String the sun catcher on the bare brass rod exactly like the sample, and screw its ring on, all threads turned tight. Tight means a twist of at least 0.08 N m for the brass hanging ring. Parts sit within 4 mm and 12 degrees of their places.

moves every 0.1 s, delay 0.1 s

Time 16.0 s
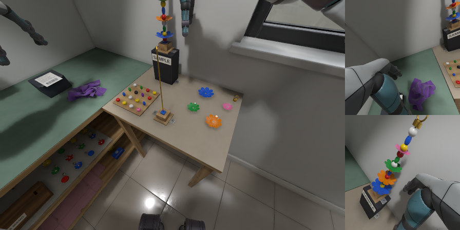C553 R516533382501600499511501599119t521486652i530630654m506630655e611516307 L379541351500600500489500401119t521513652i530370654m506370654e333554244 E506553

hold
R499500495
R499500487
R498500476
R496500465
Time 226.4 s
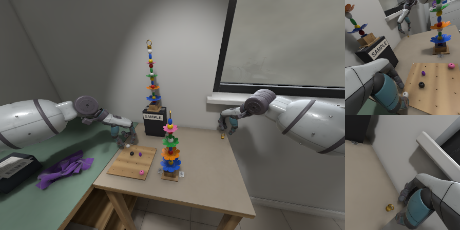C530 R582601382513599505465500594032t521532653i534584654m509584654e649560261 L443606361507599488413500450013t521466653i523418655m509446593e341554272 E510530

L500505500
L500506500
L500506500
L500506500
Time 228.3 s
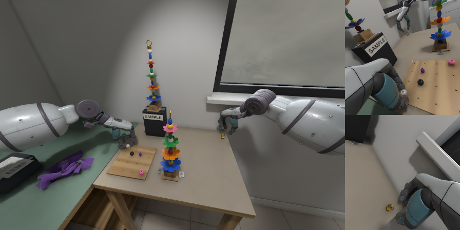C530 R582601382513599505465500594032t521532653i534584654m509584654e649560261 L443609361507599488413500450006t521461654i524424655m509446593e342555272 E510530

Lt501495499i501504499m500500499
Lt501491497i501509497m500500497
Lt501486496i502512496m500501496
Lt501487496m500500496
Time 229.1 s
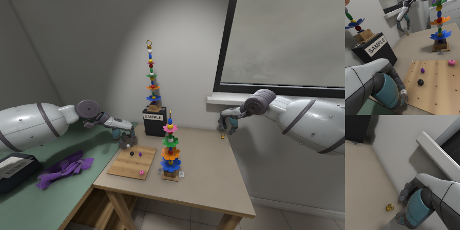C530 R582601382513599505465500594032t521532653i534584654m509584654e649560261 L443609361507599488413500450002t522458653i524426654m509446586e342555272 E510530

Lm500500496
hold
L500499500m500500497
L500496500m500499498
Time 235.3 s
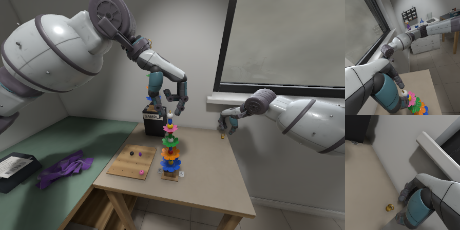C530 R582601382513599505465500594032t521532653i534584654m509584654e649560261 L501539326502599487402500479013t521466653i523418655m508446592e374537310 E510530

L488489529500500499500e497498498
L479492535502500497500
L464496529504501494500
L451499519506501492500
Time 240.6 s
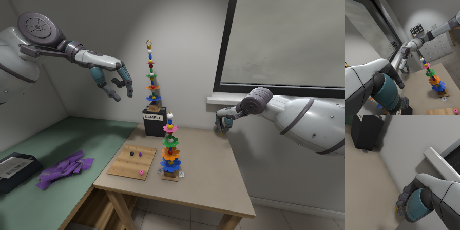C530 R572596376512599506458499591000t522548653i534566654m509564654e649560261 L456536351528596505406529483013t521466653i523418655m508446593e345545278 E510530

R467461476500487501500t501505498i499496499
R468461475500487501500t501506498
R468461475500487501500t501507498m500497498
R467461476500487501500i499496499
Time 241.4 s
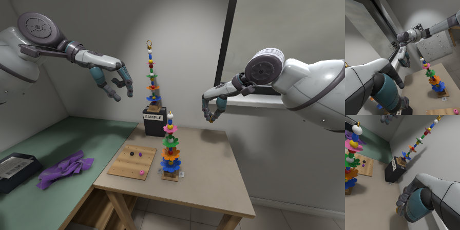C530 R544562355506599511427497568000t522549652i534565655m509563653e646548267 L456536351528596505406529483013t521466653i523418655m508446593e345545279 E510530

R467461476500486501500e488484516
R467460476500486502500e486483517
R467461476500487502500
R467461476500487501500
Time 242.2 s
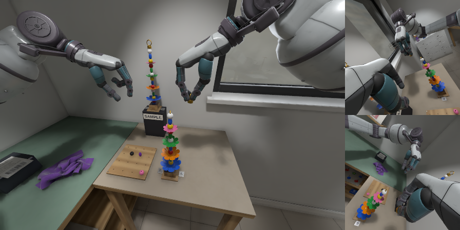C530 R514530334498599514407493536000t522549652i534565655m509563653e633533282 L456536350528596505406529483013t521466653i523418655m508446593e345545279 E510530

R462493472e482487514
R474504481
R486510490t501507498i499495498m500497499
R496508497
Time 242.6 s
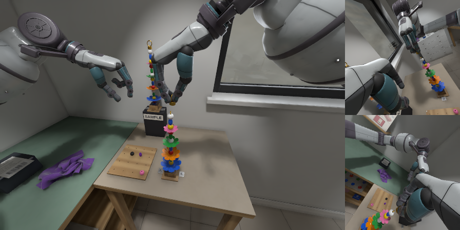C530 R501529324498599513406494533000t522549652i534565655m509563653e626528288 L456536351529596505406529483013t521466653i523418655m508446593e345545279 E510530

hold
hold
hold
R498501501501499498500
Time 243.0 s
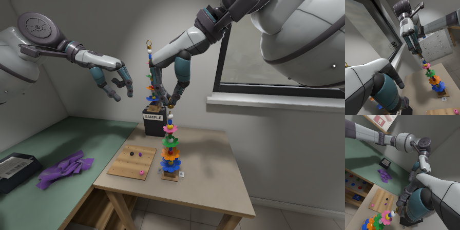C530 R500530324497599513406493533000t522549652i534565655m509563654e626528288 L456536351528596505406529483013t521466653i523418655m508446593e345545279 E510530

R497503501502500496500
R497504501502500496500
R497503500501500497500
R499501500501500498500
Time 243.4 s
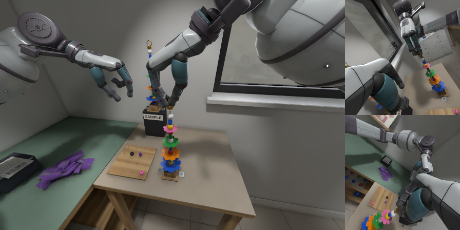C530 R499531324502599515406497533000t522549652i534565655m509563654e624527289 L456536351528596505406529483013t521466653i523418655m508446593e345545279 E510530

hold
hold
hold
R500501500
R500502500
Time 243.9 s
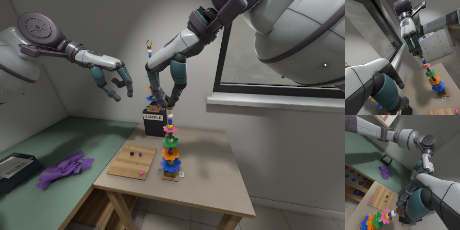C530 R499531324503599516406498533000t522549652i534565655m509563654e623526290 L456536351528596505406529483013t521466653i523418655m508446593e345545279 E510530

R501504500
R501505500
R500506500
R500506500
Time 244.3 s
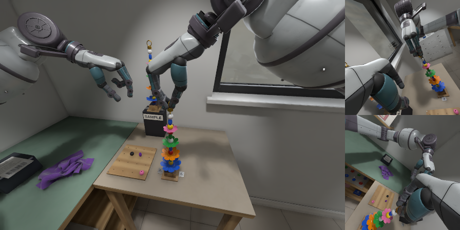C530 R499533324503599516406498533000t522549652i534565655m509563654e624527289 L456536351528596505406529483013t521466653i523418655m508446593e345545279 E510530

R500506500
R500505500
R500500500
hold
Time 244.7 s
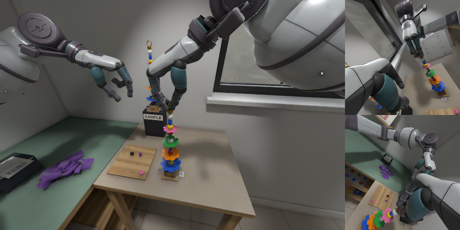C530 R499534324503599516406498533000t522549652i534565654m509563654e624528290 L456536351528596506406529483013t521466653i523418655m508446593e345545279 E510530

hold
hold
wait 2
R499500501500519500500t502510497i498494498m499495498
R499500501499539500500t503517494i497491496m499492496
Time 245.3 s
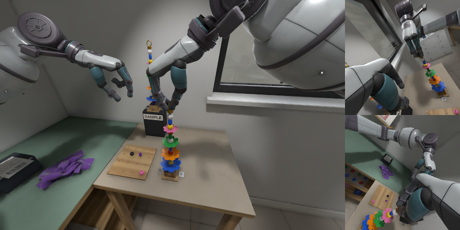C530 R499534324503599516406498533000t522549652i534565655m509563654e624528290 L456536351528596505406529483013t521466653i523418655m508446593e345545279 E510530

R498500501500547500500t504521492i497489496m499490495
R498500501500548499500
R498501502500548499500m498490495e469457509
R499501503501547500500t503521492i498488495
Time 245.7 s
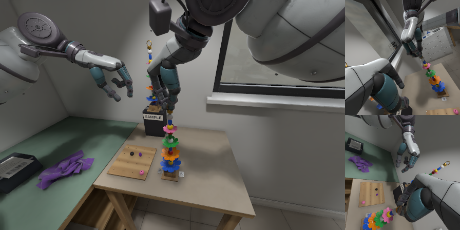C530 R500534325512599509443499582000t523549653i533564655m510562654e619514291 L456536351528596505406529483013t521466653i523418655m508446593e345545279 E510530

R500501502501547499500e461462510
R500501502500548499500
R500500502500547499500e457465507
R500501502500546498500e459446493
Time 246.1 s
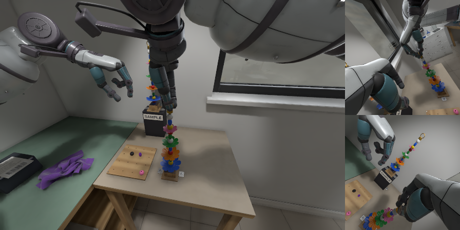C530 R500534325515599499510499600000t522550652i535564655m508562654e603499295 L456536351528596505406529483013t521466653i523418655m508446593e345545279 E510530

R500501501500546498500e459433481
R501500500501545498500t503517494i497491496m500492496e459438478
R501500500501530499500t501506498i499497499m500497499e472462485
R500501501500512499500t499500500i500501500m499500500
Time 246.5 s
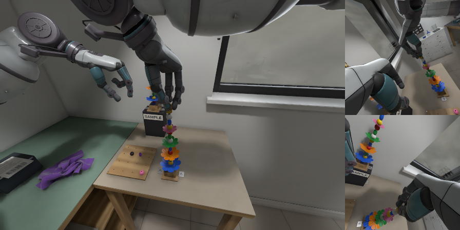C530 R500534325513599490570499572000t522550652i535564654m509562654e587475290 L456536351528596505406529483013t521466653i523418655m508446593e345545279 E510530

Rt499499500m499501500
R501501501500500500500t500499500
R500501500t500498500i500501500m500501499
Rt500497500i500503500m500503500
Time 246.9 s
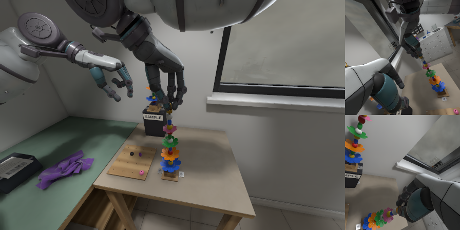C530 R500534325512599489577498564000t521549652i535565655m508564654e583472288 L456536351528596505406529483013t521466653i523418655m508446593e345545279 E510530

Rt500492500i500509500m500509500
Rt500486501i499511500m501513501
Rt501484501i499509500
Rt501485501i499505500
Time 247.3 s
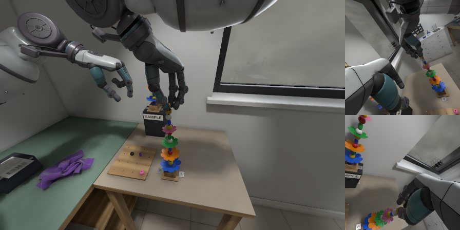C530 R500534325512599489577498564014t521541652i534575655m509575654e584472288 L456536351528596506406529483013t521466653i523418655m508446593e345545279 E510530

Rt501492501
Rt500502500
Rt500507500
R500501500500499500500t500507500
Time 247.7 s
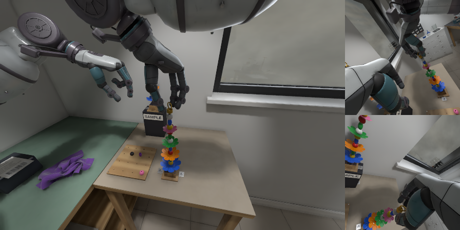C530 R500534325512599489577498564027t522530653i534578655m509578655e584472288 L456536351528596505406529483013t521466653i523418655m508446593e345545279 E510530

R500504500
R500507499500498500500
R498508498503496500500
R497507496505492501500t499501500
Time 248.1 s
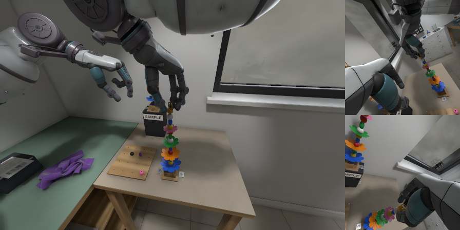C530 R500536325512599489575498566021t522537653i534578655m509578655e584472288 L456536351528596505406529483013t521466653i523418655m508446593e345545279 E510530

R498504495505477502500e522504494
R501501496503461503500e543512490
R503500497501449503500e558522487
R504499498501444503500
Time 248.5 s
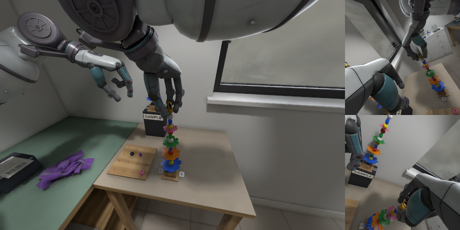C530 R499538324512599499550495586020t521538653i534578655m509578655e593475286 L456536351529596505406529483013t521466653i523418655m508446593e345545279 E510530

R504499499501445503500e567543485
R504500500500449503500e561549486
R503500501499452503500e552549487
R503500501499455503500
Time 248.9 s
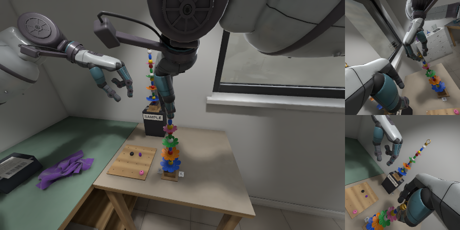C530 R500538323507599507473495596020t521538653i534578655m509578655e618491281 L456536351529596506406529483013t521466653i523418655m508446593e345545279 E510530

R503499502499458503500
R502500502498459503500
R502500503497458503500e510539505
R502500503497458502500
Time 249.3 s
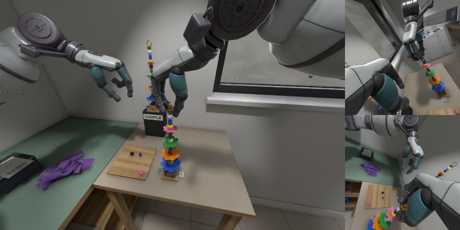C530 R500538324500600507421496561020t521538653i534578655m509578655e631509279 L456536351528596506406529483013t521466653i523418655m508446593e345545279 E510530

R501500503497457501500
R500501503497456500500
R499501503497453500500t500503500i500497500m500497500e467529532
R499501503497447500500t500505500i500495500m500494500
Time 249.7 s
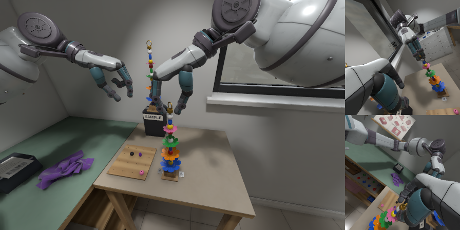C530 R501538324495600502400495493020t521538653i534578655m509578655e623527290 L456536351528596506406529483013t521466653i523418655m508446593e345545279 E510530

R499500503498443499500t500505500i500495500e444517539
R498500502499441499500t500505500i500495500m500494500e439507536
R497500501499450499500t500499500i500497500m500499500
R498500501499472498500t501507498i499496499m500497499
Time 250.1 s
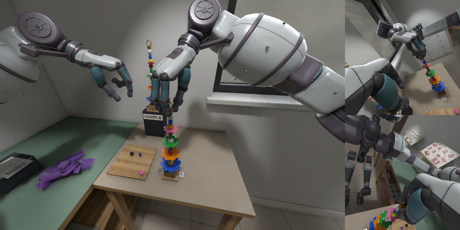C530 R501538325495600497430495428010t521542654i534573655m509572655e606532301 L456536351528596505406529483013t521466653i523418655m508446593e345545278 E510530

R500500500499491498500t501516495i498493497m499494497
Rt502521492i498491496m499492495
Rt501518494
Rt501518494i498489496m500491496
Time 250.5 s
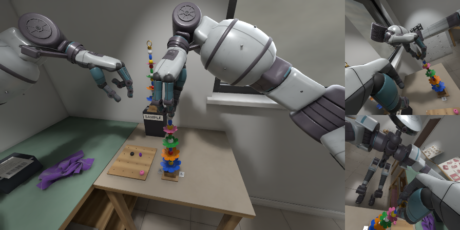C530 R500538325497600495450494414005t522545653i533572654m508570654e598533305 L456536351528596505406529483013t521466653i523418655m508446593e345545279 E510530

hold
R499499500t501518494
Rt502519493
R500499500t502520493
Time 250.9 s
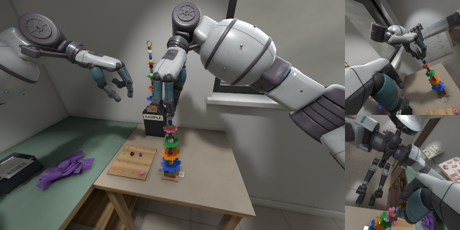C530 R500538325498600495450494414005t522545653i534572654m509570654e598533306 L456536351528596505406529483013t521466653i523418655m508446593e345545279 E510530

Ri498489496m499491496
Rt501521493
R500499500500501500500t501521492i498488496m499490496
R500499500500519500500e523496489
R501499499500543500500
R504499498501556500500e559492467
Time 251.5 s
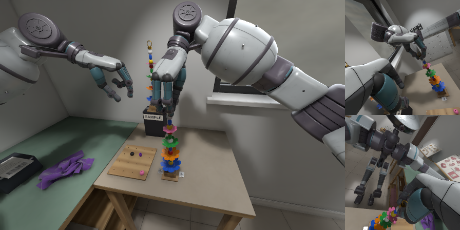C530 R500538325497600495441495420005t521546653i534571654m509570654e602532304 L456536351529596505406529483013t521466653i523418655m508446593e345545278 E510530

R504499497501558501500e558484462
R501499497500554502500e550479462
R499499498500549502500
R499499498501546502500
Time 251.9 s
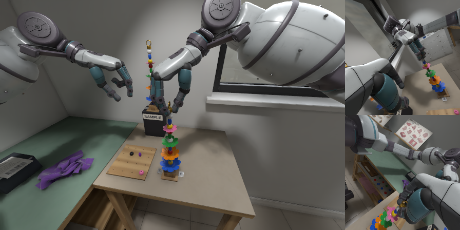C530 R501538324496600499400496497005t521546652i534571654m509570655e626522286 L456536351529596506406529483013t521466653i523418655m508446593e345545279 E510530

R499499498501543501500e522468473
R500499498501541501500
R499500498501541501500
R498500498501541501500e494461489
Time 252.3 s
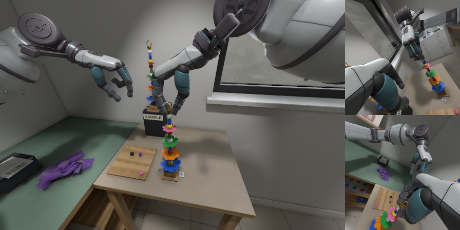C530 R501538324497600502418496557005t521546652i534571654m509570655e632509278 L456536351529596505406529483013t521466653i523418655m508446593e345545279 E510530

R498500499500542500500e486464498
R498500499500543500500
R498500499501545500500t504521493m499489495
R498499500501548499500
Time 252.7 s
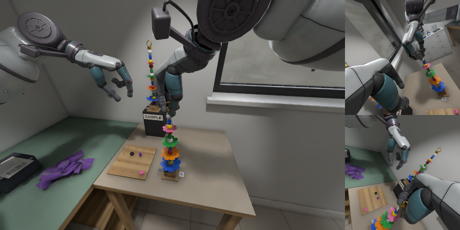C530 R500538324498600503467496594005t521546652i534571654m509570655e623493279 L456536351528596505406529483013t521466653i523418655m508446593e345545279 E510530

R497500500500551499500e445455514
R496500500500554498500
R497500501500557498500e432462515
R498500501500556498500t502517494i498491496m500492496
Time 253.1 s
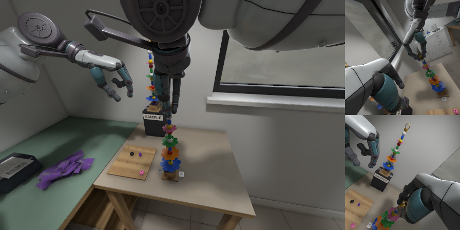C530 R500538324500600504532496595004t521546653i534571654m508569654e606480283 L456536351528596505406529483013t521466653i523418655m508446593e345545279 E510530

R499499501500534498500t501506498i499496499m500497499
R500499500500506498500t500499500i500501500m500501500
R502499499500479499500e518504494
R503499499501460500500i500501500m500501500
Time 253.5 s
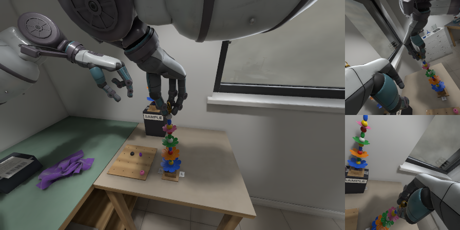C530 R499538324503600503570496572008t521544653i534573655m508570655e594474286 L456536351529596505406529483013t521466653i523418655m508446593e345545278 E510530

R503500498501450500500t500500499m500501500e556526488
R503500499500446500500t500498500i500502500m500503500
R502500500500447501500t500494500i499505500m500508500e560542485
R503500501500450501500t500494500i499506499m500509500
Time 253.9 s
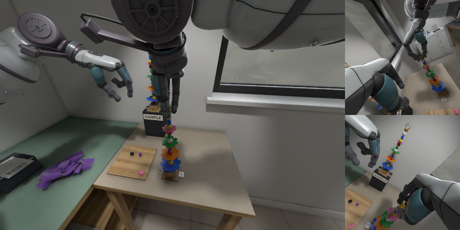C530 R500538324502600504513495599011t522542653i535575655m508572655e610484283 L456536351529596506406529483013t521466653i523418655m508446593e345545279 E510530

R503500501500453501500t500496500i499503500m501505500
R502500501500456502500t500499500m501501500e534544492
R501500501500457502500i500499500m501499500
R501500501500458502500m500499500
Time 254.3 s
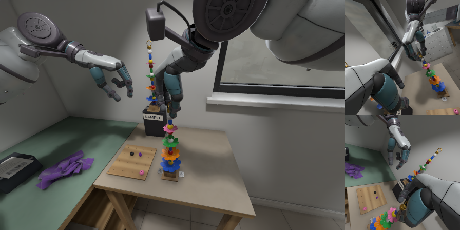C530 R500538324499600504446496584022t521537653i533579655m509579654e628501278 L456536351529596506406529483013t521466653i523418655m508446593e345545279 E510530

R501501502499458501500e506537508
R501501503499458501500
R500501502499457501500
R500501502499456500500
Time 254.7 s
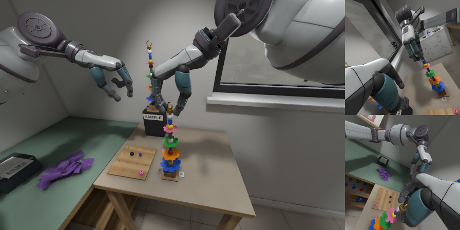C530 R500538324496600503407495537021t521537653i533578654m509578654e631517281 L456536351528596506406529483013t521466653i523418655m508446593e345545279 E510530

R500501502499454500500t500501500i500499500m500498500e469527530
R499501502499449500500t500504500i500496500m500495500
R498501502499444499500i500496500m500495500e448517537
R498501502499441499500t500504500i500495500m500495500
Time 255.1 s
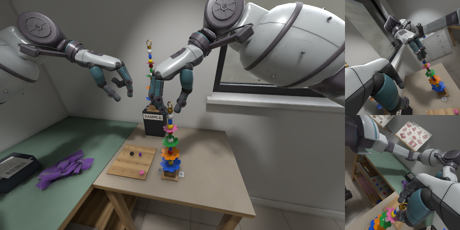C530 R501537324495600499405495469018t522539653i534577654m509576655e619529293 L456536350528596506406529483013t521466653i523418655m508446593e345545279 E510530

R497500501499446499500t500504500i500495500m500495500e442504531
R498501501499467498500t500504500i500495500m500495500
R499499500500488498500t500499500i500499500m500499500
Rt500508497i499496498m500497498
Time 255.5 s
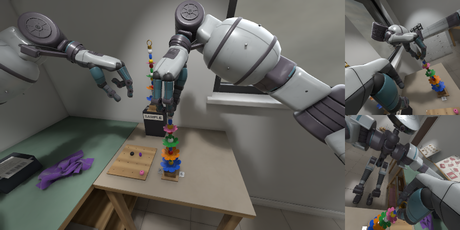C530 R500538325496600495448494415009t522542653i534572655m509570655e600533305 L456536351528596505406529483013t521466653i523418655m508446593e345545278 E510530

Rt501518494i498493497m499493496
R500500500t502523492i498490496m499490495
hold
Ri498489496
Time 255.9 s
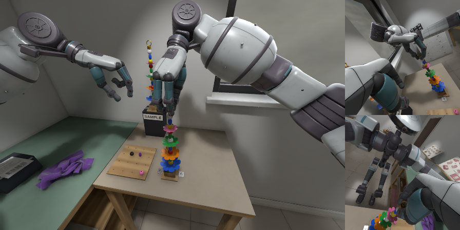C530 R500538325497600496450495414005t522545652i533571654m508569654e598533305 L456536351528596505406529483013t521466653i523418655m508446593e345545279 E510530

R501500499500517500500
R502500499500541500500e544495478
R503499498500555500500
R503499497500559501500e559486462
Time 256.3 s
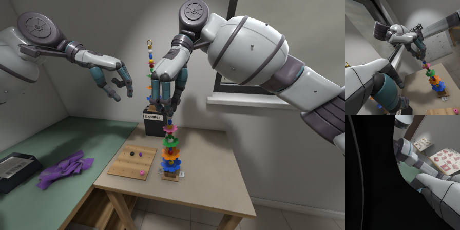C530 R500538325497600496428496431005t522545652i533571654m508569654e607531301 L456536351529596505406529483013t521466653i523418655m508446593e345545278 E510530

R501499497500555502500
R500499498501549502500e540475465
R499499499501546502500
R499499498501543502500
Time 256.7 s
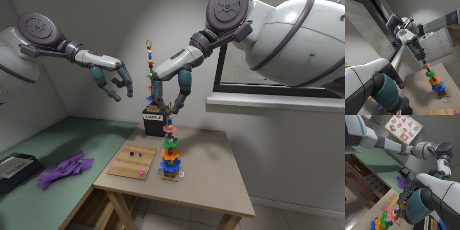C530 R501538324497600499400497504005t522545652i533571654m508569654e626523287 L456536351529596505406529483013t521466653i523418655m508446593e345545279 E510530

R499499498501541501500e513465478
R499499498501541501500
R499499498501542501500
R498500498501542500500
